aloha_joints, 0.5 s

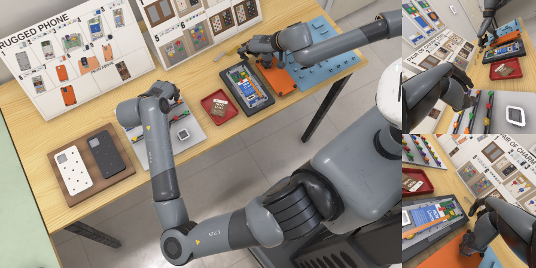R joints 44 67 -70 123 31 -52 61, 534 -123 47, 1 1 -100, 93 36 2, 27, tips 18 16 108, 27 77 109, 6 44 75, -13 40 67. L joints 19 50 -12 108 84 -70 -31, 560 211 104, 4 -18 -98, -49 86 -17, 21, tips 17 -28 123, 25 -66 125, 6 -65 125, -14 -66 121. Torso joints 630. Base. Camera 62 438 1147, 32 -21 -93, -61 -79 -3
[0.329, 0.879, -0.209, 1.890, 1.458, -1.222, -0.545, 0.21, 0.017, -0.028, 0.123, 0.025, -0.066, 0.125, 0.006, -0.065, 0.125, -0.014, -0.066, 0.121, 0.773, 1.170, -1.215, 2.151, 0.539, -0.906, 1.067, 0.29, 0.018, 0.016, 0.108, 0.027, 0.077, 0.109, 0.006, 0.044, 0.075, -0.013, 0.040, 0.067, 0.630, 0.000, 0.000, 0.000]

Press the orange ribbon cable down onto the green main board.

[0.329, 0.879, -0.209, 1.889, 1.458, -1.221, -0.545, 0.22, 0.017, -0.029, 0.123, 0.025, -0.066, 0.125, 0.006, -0.065, 0.125, -0.015, -0.066, 0.121, 0.769, 1.080, -1.161, 2.030, 0.480, -1.105, 1.304, 0.29, 0.018, 0.016, 0.108, 0.027, 0.077, 0.109, 0.006, 0.044, 0.074, -0.013, 0.040, 0.066, 0.630, 0.000, 0.000, 0.000]
